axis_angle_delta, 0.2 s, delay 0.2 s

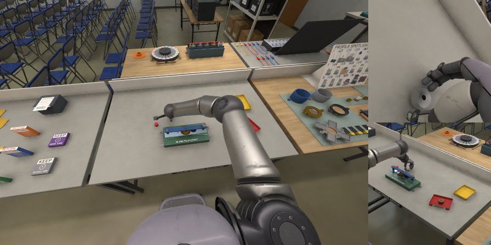R 613 7 819, 0 0 -100, 100 -5 0, 38, tips 12 14 104, 20 64 105, 6 65 105, -8 34 55. Base. Head -8 55. Camera 123 -11 1450, 57 -8 -82, -14 -99 0

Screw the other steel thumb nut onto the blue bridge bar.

position: 0.0 0.0 -0.1; gripper: 2.7; thumb: 0.0 0.5 0.0; index: 0.0 -0.5 0.0; middle: 0.0 -0.5 0.0; ring: 0.0 0.0 0.0
base: 0.0 0.0 0.0
head: 0.1 -0.1
